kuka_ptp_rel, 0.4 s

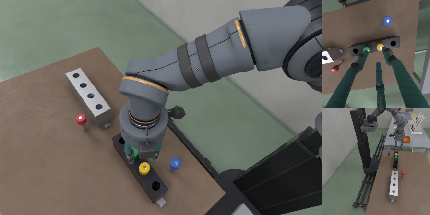R joints 53 -15 49 78 -17 62 -86, 502 -401 177, -1 0 -100, -51 86 1, 52. Torso joints 845. Base. Camera 646 -232 726, -43 -39 -82, -78 62 12

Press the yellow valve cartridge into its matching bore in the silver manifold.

PTP_REL {A1 -0.01, A2 -1.09, A3 1.53, A4 4.67, A5 2.26, A6 -7.42, A7 3.38}
